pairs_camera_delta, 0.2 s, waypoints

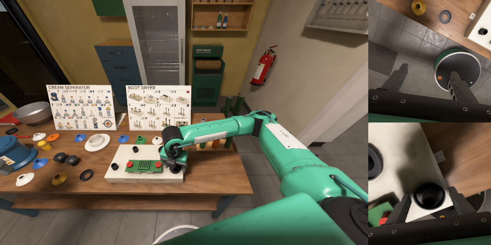R -41 212 578, 0 74 67, 96 18 -20, 74. L -502 130 306, 0 74 67, 97 -17 19, 82. Base. Head -15 42. Camera 618, 0 -74 -67

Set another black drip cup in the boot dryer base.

R: position x=+1 y=-3 z=-3 rotation rx=+0.1 ry=-0.1 rz=+0.1 | L: position x=+0 y=+1 z=+4 rotation rx=+0.0 ry=-0.2 rz=-0.2 grip=-1 | base forward=+0 left=+0 turn_left=+0.0
